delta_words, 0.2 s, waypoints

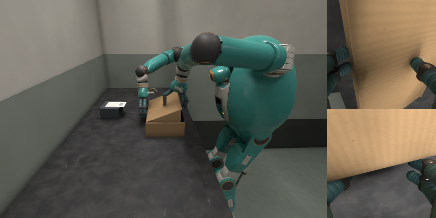R -103 434 888, 6 98 -20, -10 -20 -97, 73, tips 0 -46 145, 12 44 146, -12 44 147. L 59 373 865, -19 97 14, -98 -19 -3, 84, tips 0 51 145, 12 -51 146, -12 -51 146. Base. Camera 495, 0 42 91, 100 -1 0

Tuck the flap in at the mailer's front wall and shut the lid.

R right 0 tipaway 0 close 1t500499500i500500500m500500500 L right 4 down 15 near 1 tipaway 0 close 13t500494500i500506501m500505501 B500500500
